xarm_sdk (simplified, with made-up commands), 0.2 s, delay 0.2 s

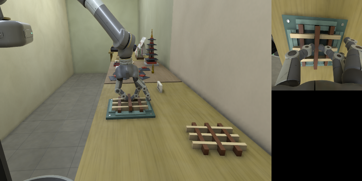R 560 22 57, 10 6 -99, 95 -30 8, 7, tips 0 -17 175, 30 95 176, 0 14 177, -30 94 176. Camera 275 -767 378, 36 88 -32, 93 -38 0
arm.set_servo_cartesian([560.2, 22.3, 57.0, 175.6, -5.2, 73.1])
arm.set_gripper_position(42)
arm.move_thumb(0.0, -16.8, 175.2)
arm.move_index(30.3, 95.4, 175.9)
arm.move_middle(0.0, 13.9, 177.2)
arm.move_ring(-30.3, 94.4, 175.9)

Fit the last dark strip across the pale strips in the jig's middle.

arm.set_servo_cartesian([558.5, 21.1, 54.4, 175.6, -5.2, 73.1])
arm.set_gripper_position(0)
arm.move_thumb(0.0, 4.7, 165.4)
arm.move_index(30.3, 96.0, 175.7)
arm.move_middle(0.0, -18.1, 160.2)
arm.move_ring(-30.3, 94.5, 175.8)
